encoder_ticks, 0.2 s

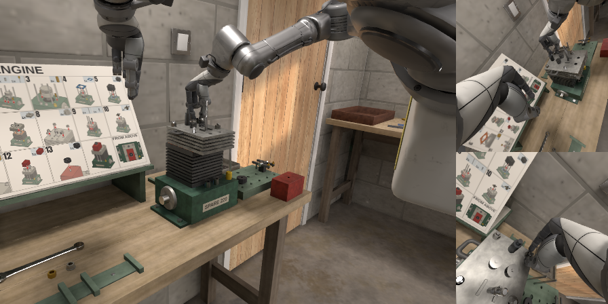R joints 95 47 -99 109 55 -66 97, 696 -70 255, -1 -1 -100, 100 -3 -1, 5, tips 16 35 134, 17 66 135, 7 47 70, -11 45 61. L joints 109 79 -106 129 78 -39 45, 594 195 352, 0 0 -100, -81 58 0, 11, tips 15 -31 134, 16 -70 136, 7 -47 80, -11 -44 71. Torso joints 690. Base. Camera 42 512 422, 64 -71 -29, -73 -68 6
3133,2579,925,3289,2678,1302,3153,5,16,35,134,17,66,135,7,47,70,-11,45,61,3291,2946,841,3514,2938,1603,2558,11,15,-31,134,16,-70,136,7,-47,80,-11,-44,71,690,0,0,2048

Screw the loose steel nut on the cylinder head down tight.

3125,2636,913,3283,2709,1524,2851,7,16,33,134,16,66,135,7,47,74,-11,44,64,3290,2945,840,3514,2937,1603,2558,11,15,-31,134,16,-71,136,7,-47,80,-11,-44,71,691,0,0,2048
